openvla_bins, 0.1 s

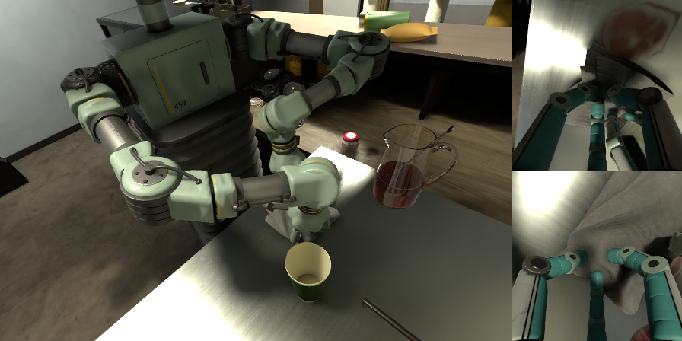R 124 149 673, 6 54 84, 61 -69 40, 26, tips 0 -20 145, 20 11 146, -17 10 146. L 106 61 731, 23 77 60, 96 -27 -2, 2, tips 0 12 144, 1 0 144, -13 -6 144. Camera 1519, -15 -72 -68

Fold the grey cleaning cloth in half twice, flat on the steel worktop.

128 126 125 128 128 128 51 128 128 128 128 128 128 128 128 128 129 128 128 128 128 128 38 128 128 128 128 128 128 128 128 128
